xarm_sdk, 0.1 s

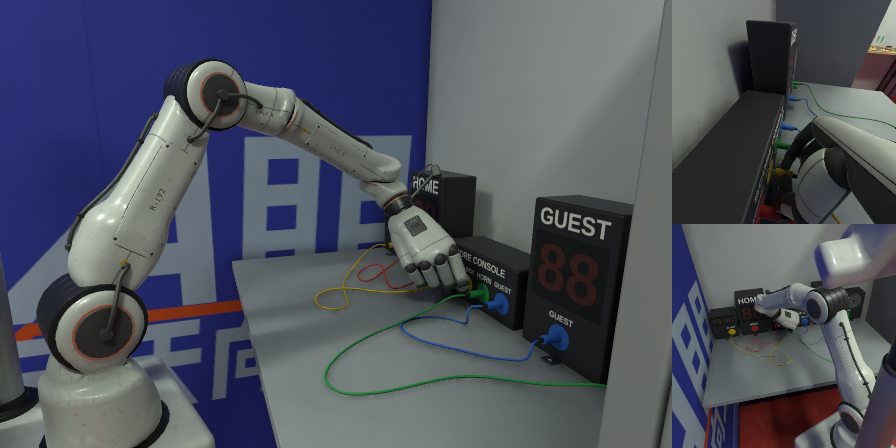R 710 -109 33, 47 -13 -87, -44 -89 -11, 0, tips 20 53 153, 26 79 157, 9 64 89, -15 61 80, -32 59 72. Base. Camera -2 -652 363, 58 79 -22, 80 -59 0
arm.set_servo_cartesian([709.9, -109.1, 33.2, -172.7, -28.6, -30.0])
arm.set_gripper_position(0)
arm.move_thumb(20.4, 52.7, 153.4)
arm.move_index(26.3, 79.3, 157.4)
arm.move_middle(9.4, 63.6, 88.9)
arm.move_ring(-14.7, 60.7, 79.6)
arm.move_little(-31.6, 59.1, 72.1)
base.move(0.0, 0.0, 0.0)

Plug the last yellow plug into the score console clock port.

arm.set_servo_cartesian([725.4, -113.5, 33.7, -172.7, -28.8, -29.8])
arm.move_thumb(28.6, 76.1, 140.2)
arm.move_index(31.0, 54.7, 140.8)
arm.move_middle(9.3, 63.7, 89.6)
arm.move_ring(-15.0, 61.0, 79.3)
arm.move_little(-30.5, 59.1, 72.9)
base.move(0.2, -0.1, 0.0)
